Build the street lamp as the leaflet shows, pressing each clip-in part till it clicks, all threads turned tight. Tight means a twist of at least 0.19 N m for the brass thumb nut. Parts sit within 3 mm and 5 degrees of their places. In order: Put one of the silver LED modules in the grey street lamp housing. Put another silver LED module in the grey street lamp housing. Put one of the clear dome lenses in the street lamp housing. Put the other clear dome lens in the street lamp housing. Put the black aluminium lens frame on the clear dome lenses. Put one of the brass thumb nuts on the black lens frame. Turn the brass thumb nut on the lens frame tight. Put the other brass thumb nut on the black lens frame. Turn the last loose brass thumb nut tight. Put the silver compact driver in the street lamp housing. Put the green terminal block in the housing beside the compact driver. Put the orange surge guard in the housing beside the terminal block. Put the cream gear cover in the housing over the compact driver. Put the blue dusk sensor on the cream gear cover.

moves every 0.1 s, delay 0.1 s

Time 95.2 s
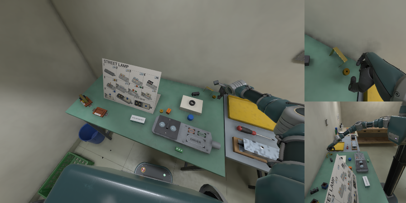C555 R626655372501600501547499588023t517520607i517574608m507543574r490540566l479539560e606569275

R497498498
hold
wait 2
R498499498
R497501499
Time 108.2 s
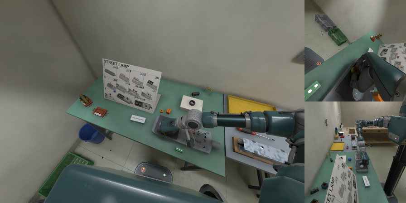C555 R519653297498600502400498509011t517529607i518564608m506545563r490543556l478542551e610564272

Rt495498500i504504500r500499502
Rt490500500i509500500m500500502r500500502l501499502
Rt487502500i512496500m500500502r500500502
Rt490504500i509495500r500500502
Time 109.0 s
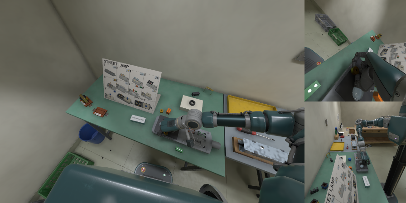C555 R519653297498600502400498509004t505534606i529561608m506545568r490542560l478541554e610564273

hold
Rt509507497i494490494m500500501
Rt509508496i493490494
Rt509508496
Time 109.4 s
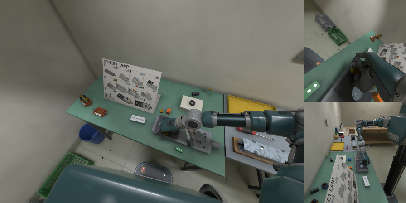C555 R519653298498600502400498509006t508533607i528561609m506545569r490542561l478541555e610564273

R499501498t509508495i493490493r500500501
Rt509509495l501500501
Rt508509494i496488493
Ri499488494
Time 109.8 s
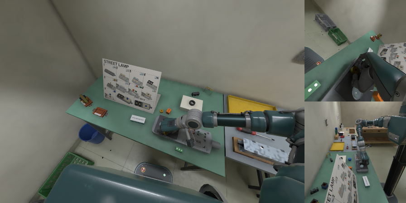C555 R519653297498600502400498509009t515531607i520564610m506545569r490542562l479541555e610563272

Rt501498500i498499499
Rt501497500i499503499
Rt501496500i500504499
Rt498498499i503503499
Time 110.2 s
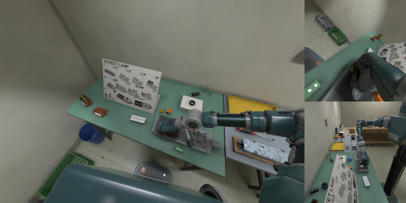C555 R519653297498600502400498509012t517528607i517566609m506545569r490542562l479541556e610564272

Rt492500500i507500500
Rt488502500i511497500
Rt488503500i511495500
Rt494505500i506494500
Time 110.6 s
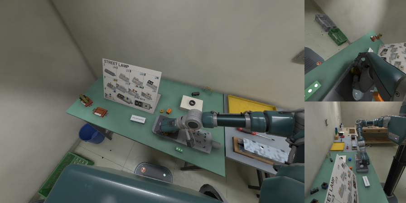C555 R519653297498600502400498509013t508528607i527566609m506545569r490542562l479541556e610564272

Rt501508499i499492498
Rt507512497i494489496
Rt508512496i493489495
Rt509507498i494491496
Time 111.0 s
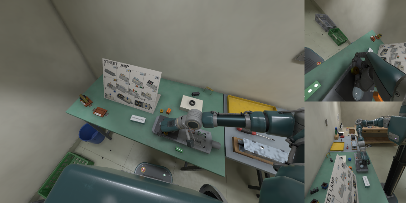C555 R519653297498600502400498509004t505534607i529560608m506545569r490542562l479541556e610564272

Rt509507497
Rt509507496i493491494
Rt509508496
Rt509508495
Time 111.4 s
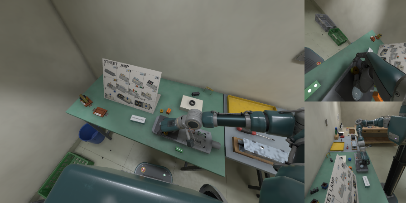C555 R519653297498600502400498509006t509533607i526562610m506545569r490542562l479541556e610564272

Rt509509495i495489494
Rt508509495
Rt507510495i496489494
Rt506510495
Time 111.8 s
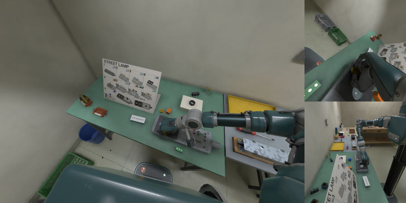C555 R519653297498600502400498509009t515531607i520564610m506545569r490542562l479541556e610564272

Rt502498499i498502499
Rt501496499i500504499
Rt499497499i502504499
Rt494499500i505502500
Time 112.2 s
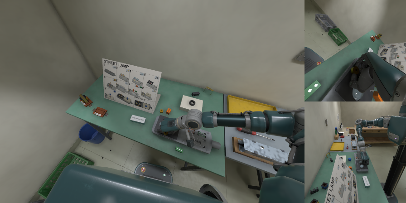C555 R519653297498600502400498509014t517527607i518566608m506545569r490542562l479541556e610564272

Rt489501500i509499500
Rt487503500i511496500
Rt491504500i508495500
Rt498507500i502493499
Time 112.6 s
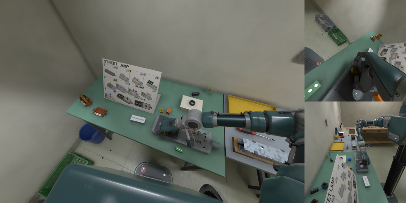C555 R519653297498600502400498509012t505528606i529565608m506545569r490542562l479541556e610564272

Rt506510498i496489497
Rt508512497i493488495
Rt509508498
Ri494491495
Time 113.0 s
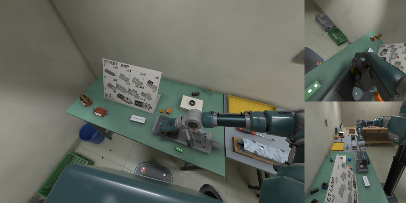C555 R519653297498600502400498509004t505534607i529560609m506545569r490542562l479541556e610564272

Rt509507496
Rt509508495i494491494
Rt509508495i493491494
Rt510508495
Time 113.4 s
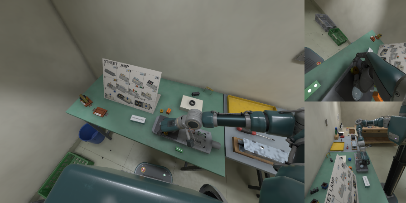C555 R519653297498600502400498509006t509533607i527562609m506545569r490542562l479541556e610564272

Rt509509495i494489494
Rt508509495
Ri498488494
Rt501498499i499500499
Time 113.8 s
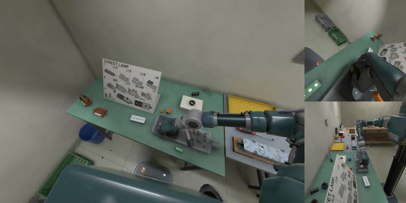C555 R519653297498600502400498509009t516530607i518564609m506545569r490542562l479541556e610564272

Rt500497499i500504499
Rt500497499
Rt497498500i504503500
Rt492500500i509500500
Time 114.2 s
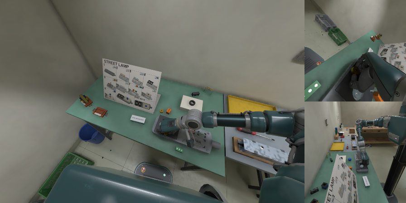C555 R519653297498600502400498509015t517527606i517567608m506545569r490542562l479541556e610564272

Rt488502500i512496500
Rt489503500i510495500
Rt495506500i504494500
Rt502509499i497491498
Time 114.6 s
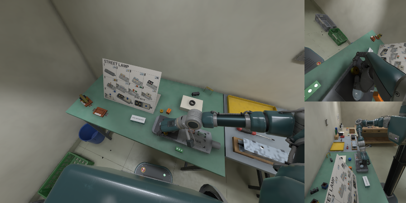C555 R519653297498600502400498509011t504529607i530564609m506545569r490542562l479541556e610564272

Rt507513497i493488495
Rt509509497
hold
Rt509507497i494491495
